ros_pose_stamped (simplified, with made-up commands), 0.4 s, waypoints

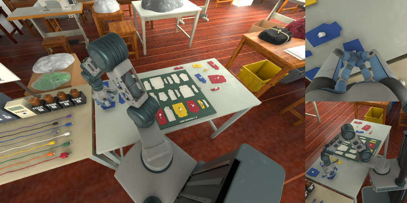R 540 -30 51, 0 0 -100, 24 97 0, 5, tips 0 -13 156, 12 0 157, 0 12 157, -12 0 157. Base. Head -48 54. Camera -11 109 722, 39 -44 -81, -74 -67 0
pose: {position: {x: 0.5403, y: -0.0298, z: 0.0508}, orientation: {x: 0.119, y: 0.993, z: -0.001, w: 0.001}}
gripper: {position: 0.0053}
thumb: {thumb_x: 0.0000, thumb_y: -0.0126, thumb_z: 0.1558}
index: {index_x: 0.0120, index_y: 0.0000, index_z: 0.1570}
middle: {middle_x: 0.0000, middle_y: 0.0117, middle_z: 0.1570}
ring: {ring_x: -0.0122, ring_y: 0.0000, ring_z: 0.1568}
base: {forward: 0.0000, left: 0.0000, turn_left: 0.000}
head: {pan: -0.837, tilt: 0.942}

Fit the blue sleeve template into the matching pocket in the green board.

pose: {position: {x: 0.4927, y: -0.1606, z: 0.0699}, orientation: {x: 0.261, y: 0.965, z: 0.000, w: 0.003}}
gripper: {position: 0.0000}
thumb: {thumb_x: 0.0000, thumb_y: 0.0063, thumb_z: 0.1448}
index: {index_x: -0.0182, index_y: 0.0000, index_z: 0.1356}
middle: {middle_x: 0.0000, middle_y: -0.0184, middle_z: 0.1356}
ring: {ring_x: 0.0179, ring_y: 0.0000, ring_z: 0.1354}
base: {forward: -0.0001, left: 0.0000, turn_left: -0.001}
